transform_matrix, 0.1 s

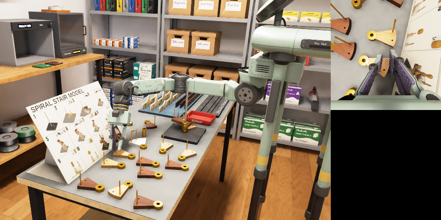R 646 451 47, -18 46 -87, 93 36 0, 18. Base. Camera -26 1309 604, 44 -83 -34, -88 -48 4
matrix: -0.314 0.932 -0.179 0.646 0.810 0.362 0.462 0.451 0.496 0.000 -0.868 0.047; gripper: 0.018
base: 0.000 0.000 0.000

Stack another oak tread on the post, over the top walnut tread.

matrix: -0.314 0.933 -0.178 0.646 0.809 0.361 0.463 0.451 0.497 0.001 -0.868 0.047; gripper: 0.000
